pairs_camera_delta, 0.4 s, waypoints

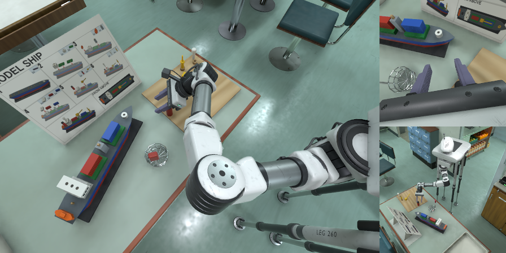R -120 -86 723, -75 34 56, -10 -91 41, 49. Base. Camera 1625, 3 -42 -91

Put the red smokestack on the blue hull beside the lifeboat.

position x=+53 y=-11 z=+34 rotation rx=-0.7 ry=+7.9 rz=+19.9 | base forward=+0 left=+0 turn_left=+0.0
